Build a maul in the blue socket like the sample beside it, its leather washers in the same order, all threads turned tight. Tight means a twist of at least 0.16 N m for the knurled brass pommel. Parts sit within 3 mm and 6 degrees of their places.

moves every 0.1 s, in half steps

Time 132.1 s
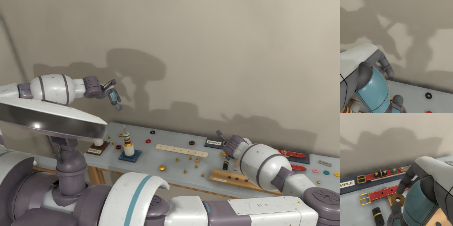C535 R554750524476591535583501556014t524533633i526580635m509555583e587677384 L415708588541591509523500403029t524476633i524407635m509445593e303639493

R390476533502484499500e489508553
R391476534500484500500e486504556
R393474533500482500500e484506560
R394474530500482500500e481508560
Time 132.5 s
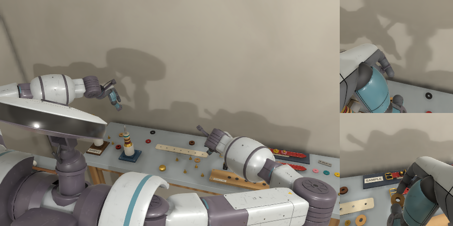C535 R530745530472590532575500566014t524533633i526580635m509555583e584678396 L414708588541591510523500403029t524476633i524407635m509445593e303638493

R394478528500484500500e479508563
R394474530500484500500e476506566
R394478530500484500500e472506568
R393476533500482500500e471506569
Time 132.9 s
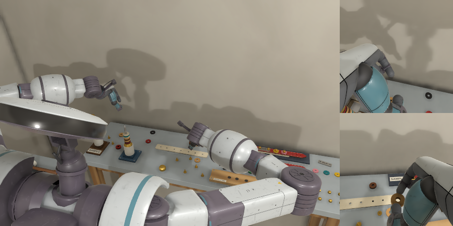C535 R508740536469591529567500574014t524533633i526580635m509555583e579680410 L415708588541591509523500403029t524476633i524407635m509445593e303638493

R395476532500482500500e466504569
R396476531500484500500e464504570
R395472532501484502500e460500571
R392478529499484503500e456500571
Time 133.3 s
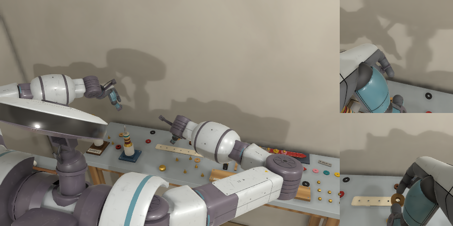C535 R485735542465591524557500582014t524533633i526580635m509555583e571681425 L414708588541591509523500403029t524476633i524407635m509445593e303639493

R395474532500484500500e453498571
R395474532500482500500e448496571
R394478530500482500500e447498570
R394474530503484501500e445494569
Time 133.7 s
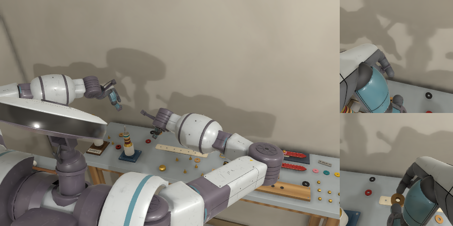C535 R462729548463591519546500589014t524533633i526580635m509555583e560680440 L414708588541591509523500403029t524476633i524407635m509445593e303638493

R394476530501484502500e441494567
R394474530500484500500e437492564
R398474530500484500500e436490563
R404478528500486500500t499501499e439490556
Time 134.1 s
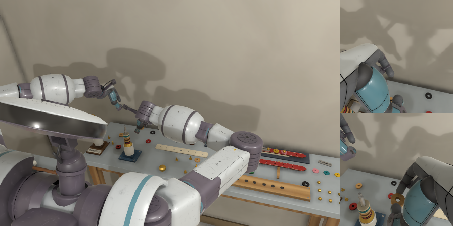C535 R439724554461591515536500593014t524533633i526580635m509555583e547678454 L414708588541591509523500403029t524476633i524407635m509445593e303638493

R423482524501488502500e447492544
R443484518503490501500
R472492508
hold
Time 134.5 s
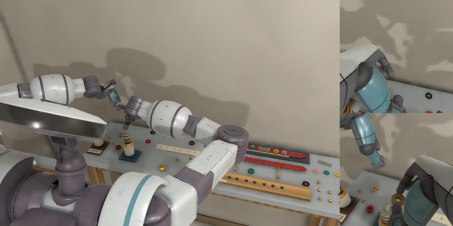C535 R427721558460591512529500596014t524533633i526580635m509555583e538677461 L414708588541591509523500403029t524476633i524407635m509445593e303638493

R502500499
hold
R498500501
R486502504
